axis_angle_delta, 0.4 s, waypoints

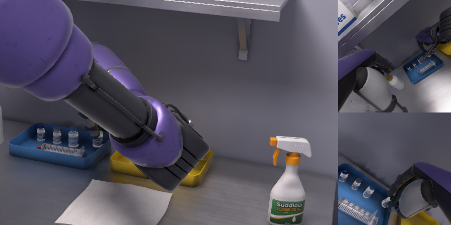R 886 -156 995, 17 0 -99, 99 0 17, 12, tips 26 64 217, 42 102 219, 11 101 219, -17 73 105, -38 71 95. L 657 86 1216, 0 0 -100, -100 0 0, 168, tips 26 18 216, 37 -182 218, 7 -183 219, -22 -184 213, -49 -181 180. Camera -506 -789 1640, 89 27 -36, 30 -95 5

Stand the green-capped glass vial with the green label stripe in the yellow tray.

right position: 0.0 0.0 3.0; rotation: -0.17 0.96 0.24 0.7; gripper: 0.0; thumb: 0.0 0.3 0.0; index: 0.0 -0.1 0.0; middle: 0.0 -0.3 -0.1; ring: -0.1 0.1 -0.2; little: 0.0 0.1 -0.3
left position: 0.0 0.0 0.0
